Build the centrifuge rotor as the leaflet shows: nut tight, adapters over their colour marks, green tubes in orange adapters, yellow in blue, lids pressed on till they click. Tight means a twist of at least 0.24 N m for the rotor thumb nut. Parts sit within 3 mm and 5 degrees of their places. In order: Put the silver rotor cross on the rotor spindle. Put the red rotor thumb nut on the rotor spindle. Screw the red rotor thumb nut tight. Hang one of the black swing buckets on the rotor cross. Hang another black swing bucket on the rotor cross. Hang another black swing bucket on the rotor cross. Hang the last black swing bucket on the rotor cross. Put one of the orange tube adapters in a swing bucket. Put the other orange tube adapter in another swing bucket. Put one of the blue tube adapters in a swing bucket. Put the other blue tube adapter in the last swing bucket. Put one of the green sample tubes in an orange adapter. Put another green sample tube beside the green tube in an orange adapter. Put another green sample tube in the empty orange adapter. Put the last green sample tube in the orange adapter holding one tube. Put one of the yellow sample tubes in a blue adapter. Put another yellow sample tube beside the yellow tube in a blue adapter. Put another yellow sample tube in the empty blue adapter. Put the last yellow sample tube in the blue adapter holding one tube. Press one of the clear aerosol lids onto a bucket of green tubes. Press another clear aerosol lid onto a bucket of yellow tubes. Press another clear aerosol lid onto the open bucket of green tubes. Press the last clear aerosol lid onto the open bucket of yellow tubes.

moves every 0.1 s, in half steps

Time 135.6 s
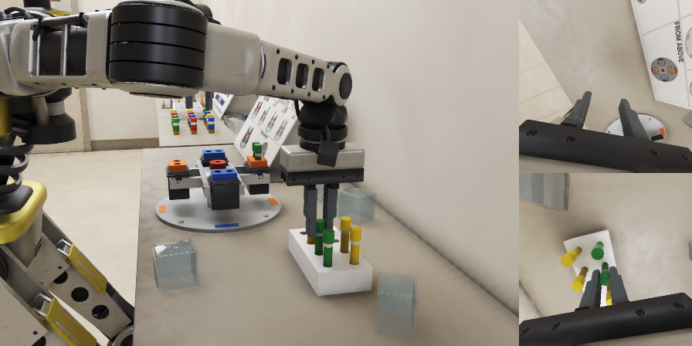C516 R523577428500600500402500481015e478508374 L464553573500600500591500459046e401507606

R500496500
R500474500
R500448500
R498428502
R493418505
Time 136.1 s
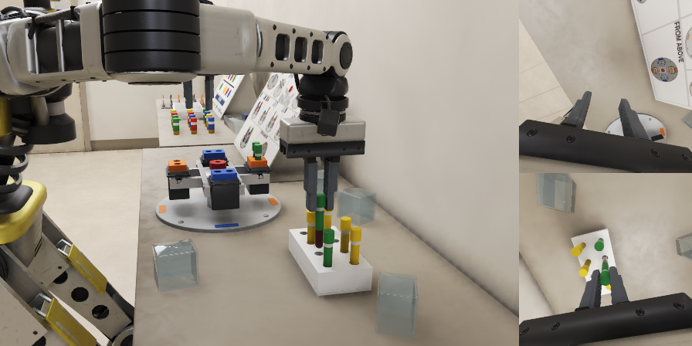C516 R523564428500600500402500481015e477505373 L464553573500600500591500459046e401507606

R482412520e497460506
R467414537e503460512
R447432557e508468519
R431456574e514472525
R422478585
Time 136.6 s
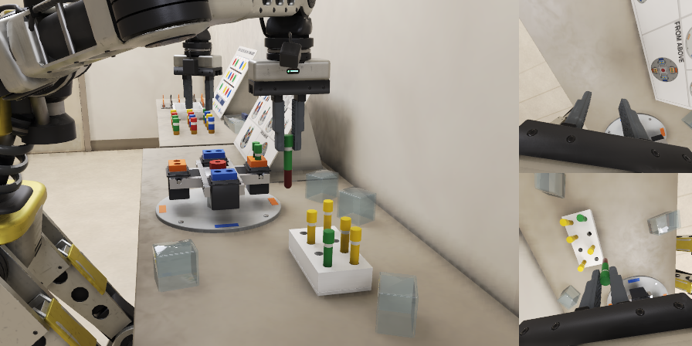C516 R512547440500600500402500481015e478495377 L464553573500600500591500459046e401507606

R417492591
R415502593
R415502595
R413502593e531470577
R413502593
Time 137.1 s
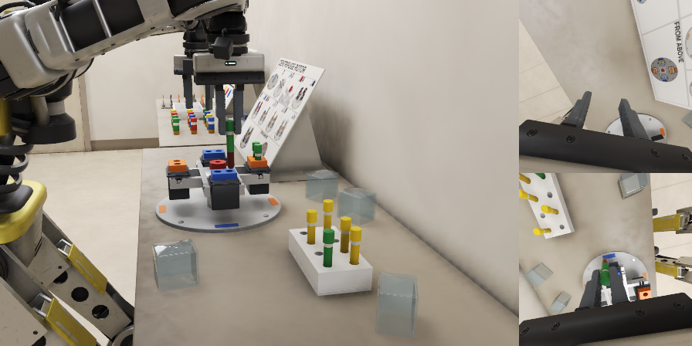C516 R486547467500600499402500481015e486489393 L464553573500600500591500459046e401507606

R415504593
R415504593
R417504591
R424508583e500480608
R444514563
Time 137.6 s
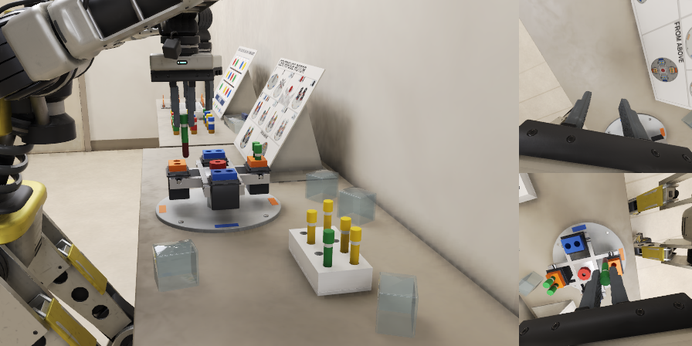C516 R464548491500600499402500481015e491483422 L464553573500600500591500459046e401507606

R464518541
R484512519
R495504506
hold
hold
R500506500
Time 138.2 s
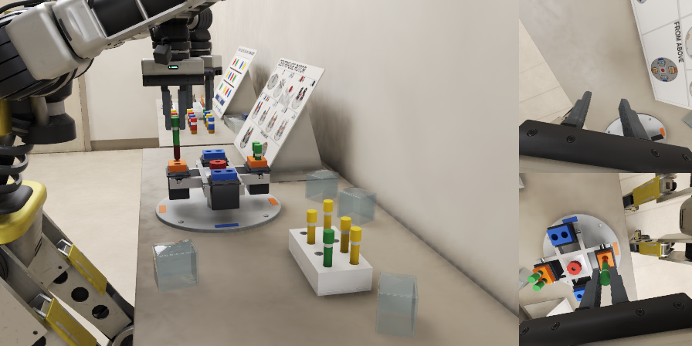C516 R461550495500600500402500481015e490483430 L464553573500600500591500459046e401507606

R500512500
R500520500
R500526500
R500536500
R500544500
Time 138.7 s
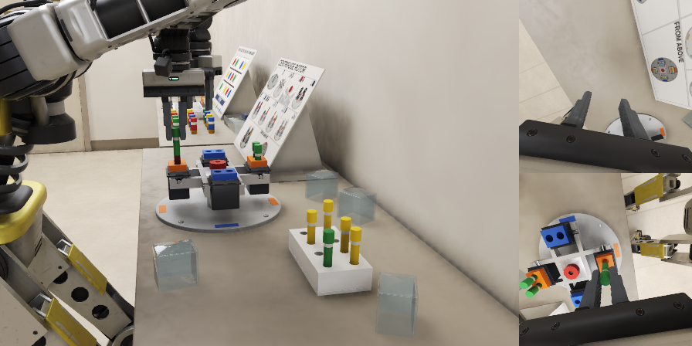C516 R461557495500600500402500481015e491485431 L464553573500600500591500459046e400507606

R500544500
R500538500
R500528500
R500516500
hold
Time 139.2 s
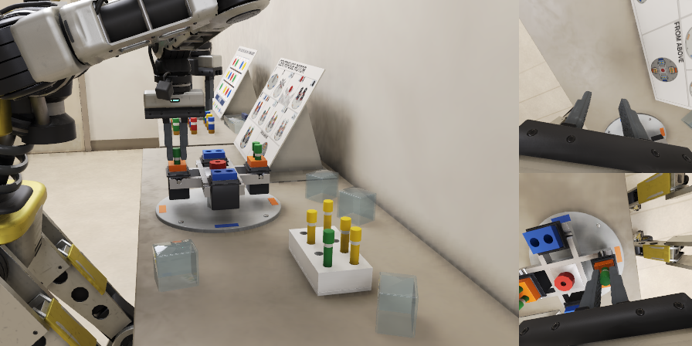C516 R461565495500600500402500481015e493490433 L464553573500600500591500459046e400507606

R500502500
hold
hold
R500500500
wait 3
R500500500500500500515
hold
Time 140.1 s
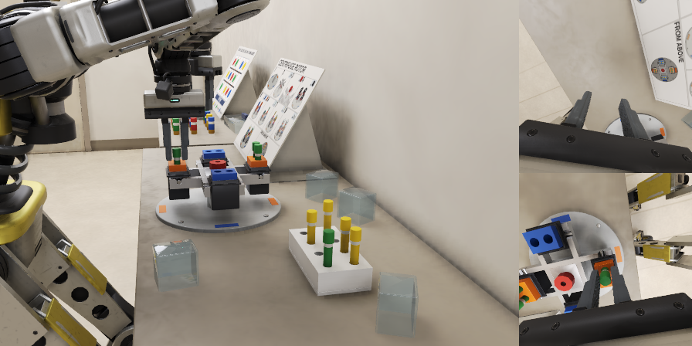C516 R461565495500600500402500481019e493490433 L464553573500600500591500459046e400507606

hold
hold
R500492500
R500468500
R504454498
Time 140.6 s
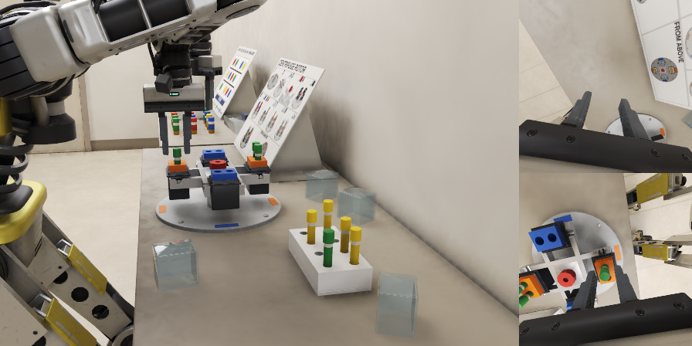C516 R461561494500600500402500481030e492488432 L464553573500600500591500459046e400507606

R509460489
R523474472
R545488448
R563500425500500500503
R574506410
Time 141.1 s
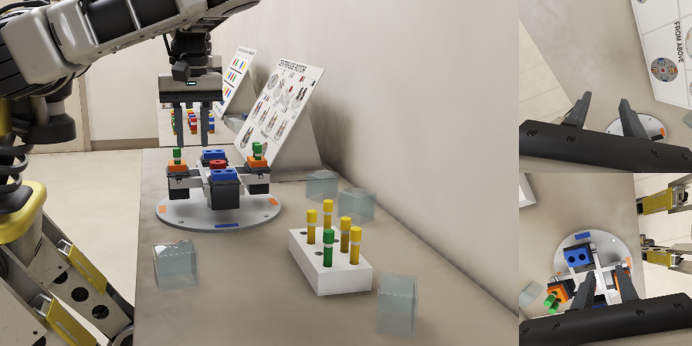C516 R472556481500600500402500481033e492487416 L464553573500600500591500459046e400507606

R579510405500500500493
R581512403e472520389
R579514403498500500500
R581512405
R581512405
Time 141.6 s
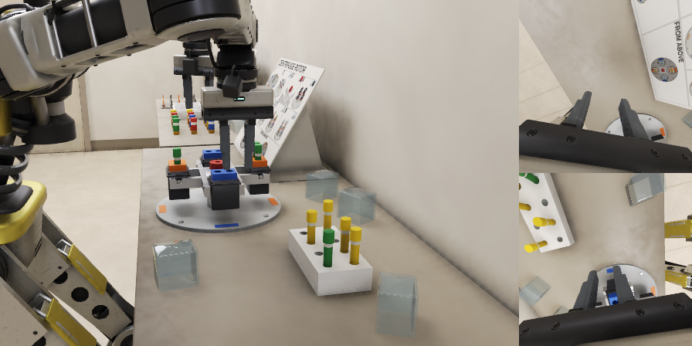C516 R494560455500600501402500481026e485494387 L464553573500600500591500459046e400507606

R581512403
R581512403
R581512403e464516453
R579514407e473512467
R576516411e480514476
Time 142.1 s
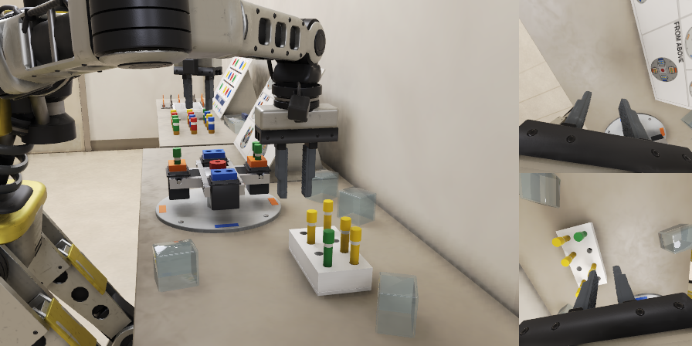C516 R516563429500600501402500481026e475500372 L464553573500600500591500459046e400507606

R568520420e487514485
R549522442
R529518467
R513510487
hold
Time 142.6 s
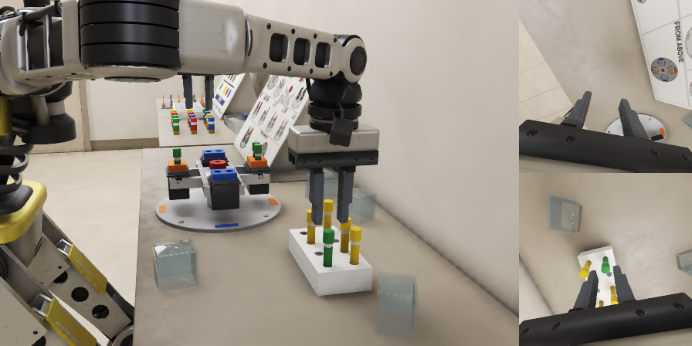C516 R525568418500600500402500481026e473503369 L464553573500600500591500459046e400507606

hold
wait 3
R500498502
hold
hold
hold
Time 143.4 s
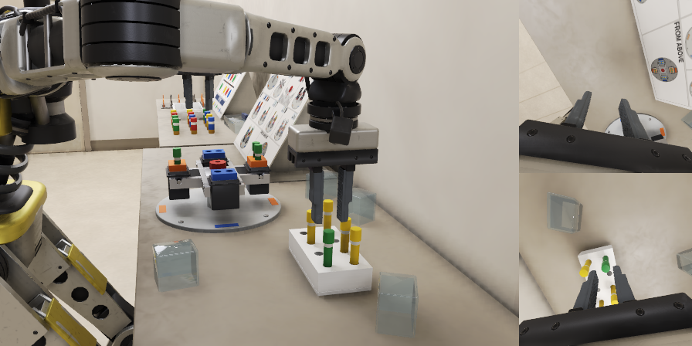C516 R525567418500600500402500481026e473503369 L464553573500600500591500459046e400507606

R500520500
R498538500
R498542500
R500534500
R500522500
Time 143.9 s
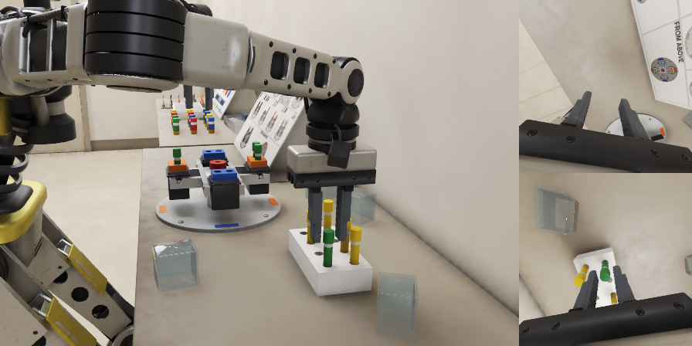C516 R525575418500600500402500481026e474506370 L464553573500600500591500459046e400507606

R500512500500500500474
hold
hold
hold
R500496500
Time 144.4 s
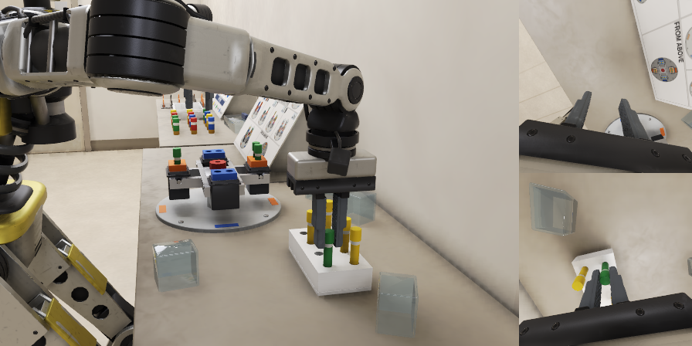C516 R525577418500600500402500481015e474506370 L464553573500600500591500459046e400507606

R500474500
R500450500
R496436504
R489432513
R472432538e499468506
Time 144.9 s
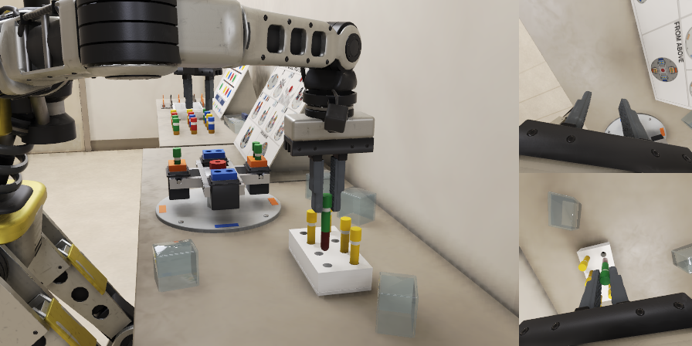C516 R523562421500600500402500481015e473503369 L464553573500600500591500459046e400507606

R452440562
R436454581
R430464590
R425472594
R423476595
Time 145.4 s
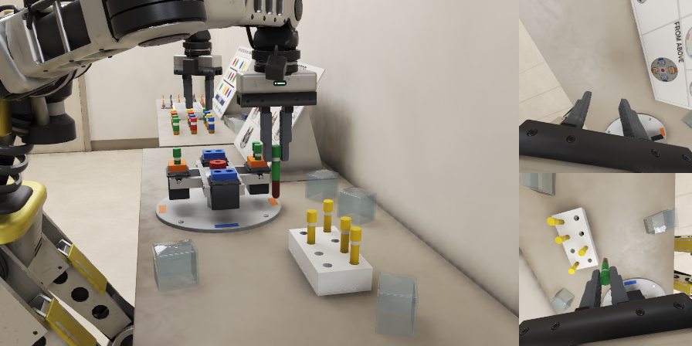C516 R505551443500600500402500481015e477495376 L464553573500600500591500459046e401507606

R423476597e533464559
R425476598e534460569
R425476598e531458577
R423478597
R423478597
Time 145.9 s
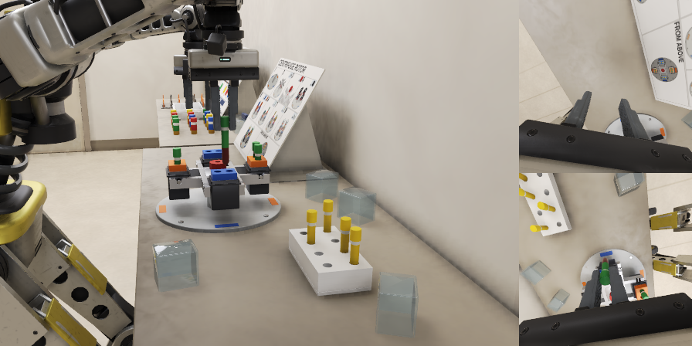C516 R484545470500600499402500481015e486485396 L464553573500600500591500459046e401507606

R425476598
R425476598
R425480596e498464608
R430490588e491470604
R439502577
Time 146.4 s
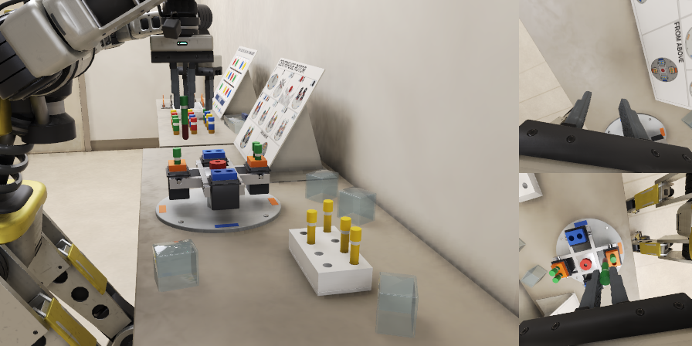C516 R464540495500600499402500481015e487475425 L464553573500600500591500459046e401507606

R459522553
R480538526
R495546510
R500544502
R500528500
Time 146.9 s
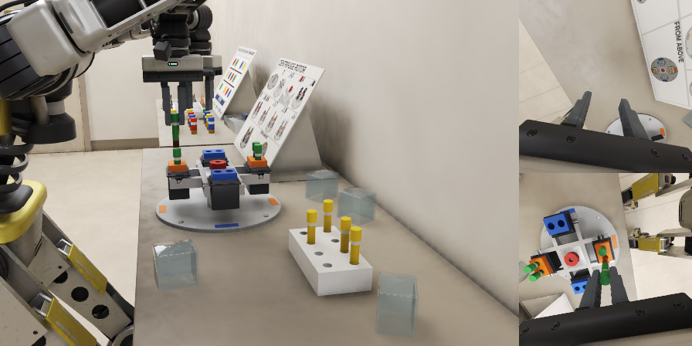C516 R460550500500600500402500481015e487478435 L464553573500600500591500459046e401507606

hold
hold
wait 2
R500506500
R500514500
R500522500
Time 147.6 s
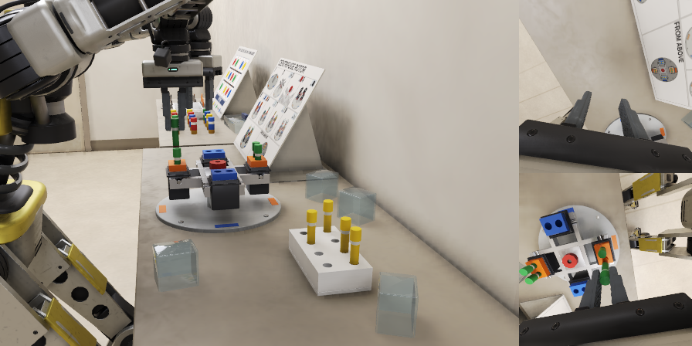C516 R460552500500600500402500481015e488479436 L464553573500600500591500459046e400507606

R500526500
R500536500
R500544500
R500544500
R500538500
